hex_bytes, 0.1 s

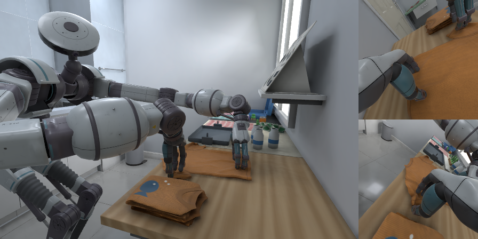R -15 323 693, 0 100 0, 32 0 95, 45, tips 22 25 153, 30 91 155, 6 91 154. L 252 332 813, 0 100 -1, 8 1 100, 73, tips 22 -12 153, 30 -104 154, 6 -107 154. Base. Camera 358, 0 19 98, 100 -1 0

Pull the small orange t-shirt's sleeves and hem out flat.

7F98077DB7EC8038009F68008008008008008008008008007FF7EC7C48077F47F7CC880B7907E180085C7EE8008447F4800800800
